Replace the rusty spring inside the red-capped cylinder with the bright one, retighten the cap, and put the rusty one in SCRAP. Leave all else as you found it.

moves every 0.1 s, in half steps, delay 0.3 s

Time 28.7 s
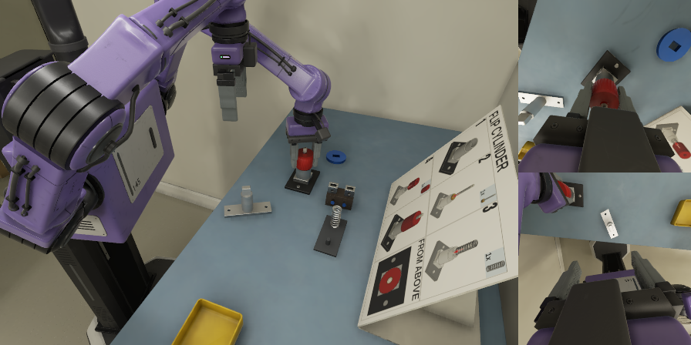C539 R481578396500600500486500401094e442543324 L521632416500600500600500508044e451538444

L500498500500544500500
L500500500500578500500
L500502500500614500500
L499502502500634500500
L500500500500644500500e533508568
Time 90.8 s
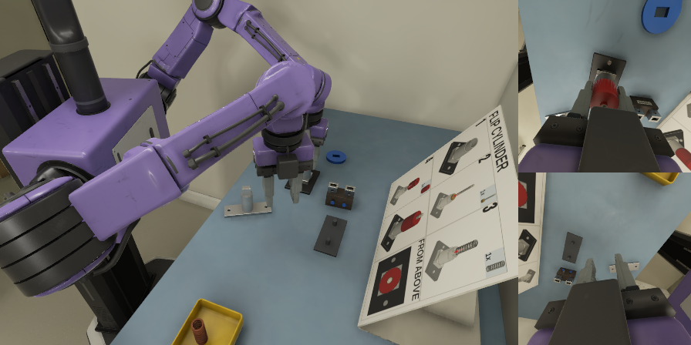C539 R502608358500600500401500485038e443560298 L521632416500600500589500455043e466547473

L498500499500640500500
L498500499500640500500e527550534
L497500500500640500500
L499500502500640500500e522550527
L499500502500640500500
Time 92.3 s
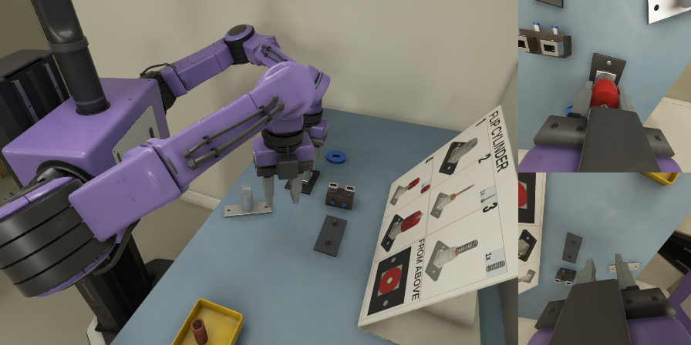C539 R502608358500600500401500485038e443560298 L521632416500600500411500546043e481577491

L500500500500638500500
L500500500500628500500e507540500
L500500500500614500500
L500500500500592500500
L500500500500574500500
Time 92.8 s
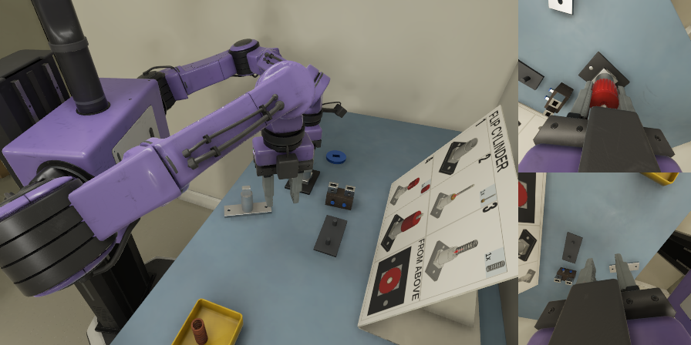C539 R502608358500600500401500484038e443560298 L521632416500600500496500600043e484586491

L500500500500562500500e505524494
L500500500500560500500
L500500500500558500500
L500500500500558500500
L500500500500552500500
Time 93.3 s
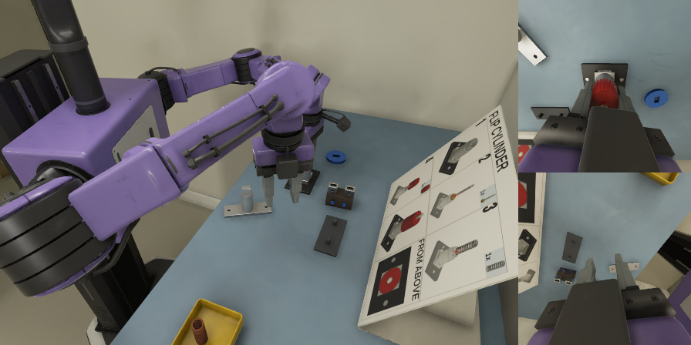C539 R502608358500600500401500485038e443560298 L521632416500600500561500579043e485592491

L500500500500542500500
L500500500500532500500
hold
hold
hold
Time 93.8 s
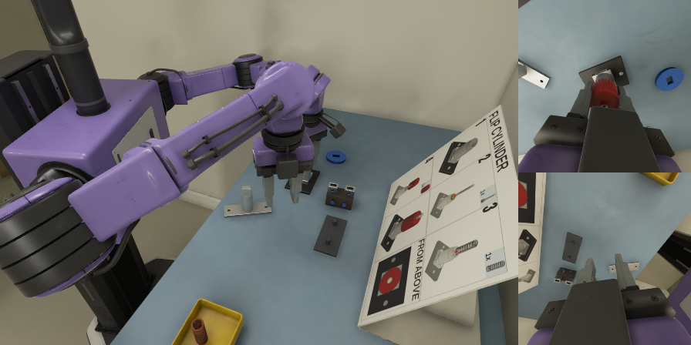C539 R502608358500600500401500484038e443561299 L521632416500600500586500552044e485596490

L500500500500504500526
L500498500
L500496500
L500494500
L500482500
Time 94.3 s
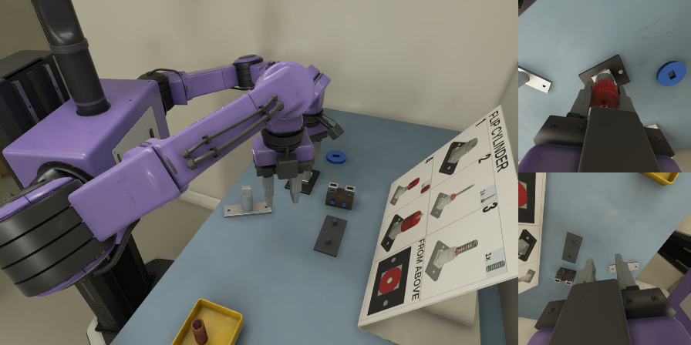C539 R502608358500600500401500485038e443561299 L521632416500600500589500546059e485596490

L500466500e501486496
L498440499
L499418502
L501400508
L507396523
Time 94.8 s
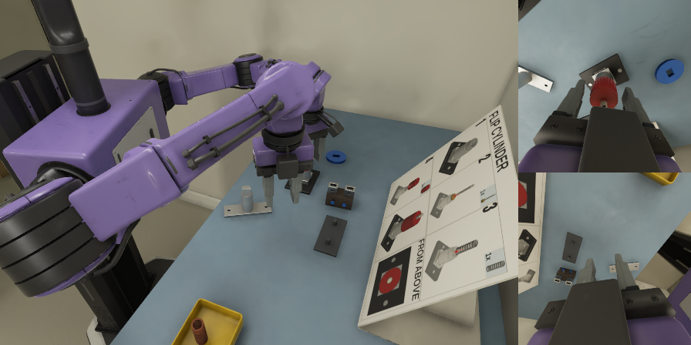C539 R502608358500600500401500485038e443561299 L521629416500600500589500545070e485595489

L515408549
L524428574
L527448589
L528462588
L522474570
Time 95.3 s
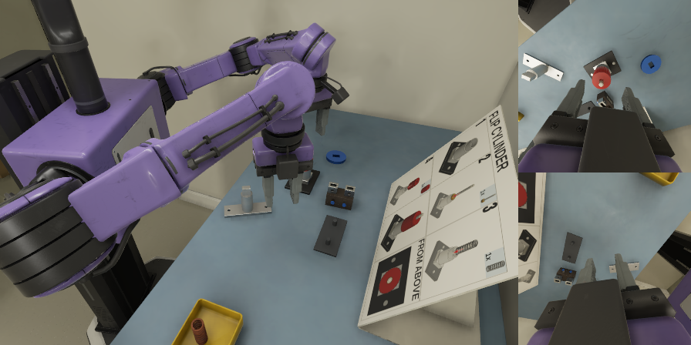C539 R502608358500600500401500485038e443560298 L522610420500600500590500545070e483582489

L515482549e483484522
L508490526e487486513
L503496512e492490507
hold
hold
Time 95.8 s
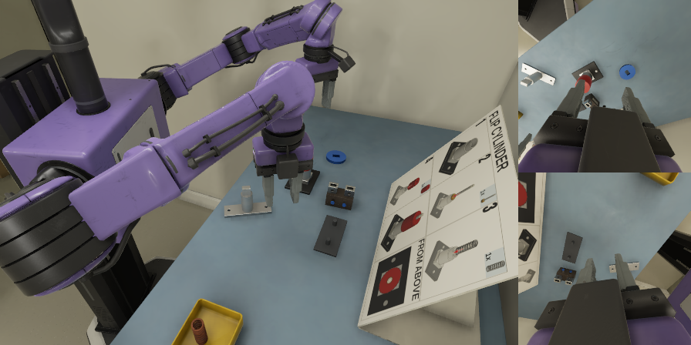C539 R502608358500600500401500485038e443560298 L527601436500600500590500545070e479578497

hold
hold
hold
hold
hold
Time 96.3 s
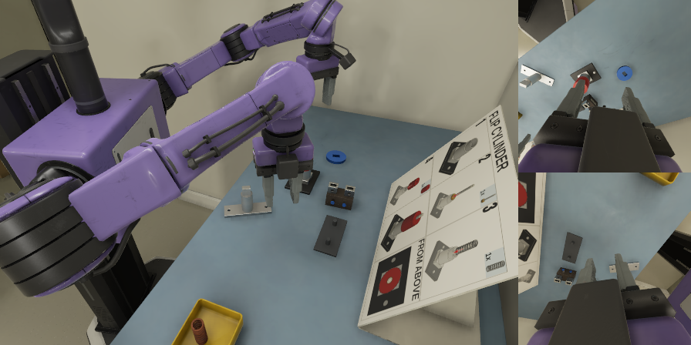C539 R502608358500600500401500485038e443560298 L528601438500600500589500545070e478577498

hold
hold
hold
hold
hold
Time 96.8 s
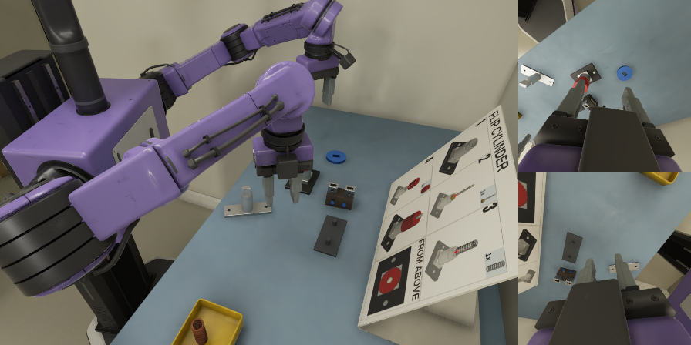C539 R502608358500600500401500485038e443560298 L528601438500600500589500545070e478577498

done
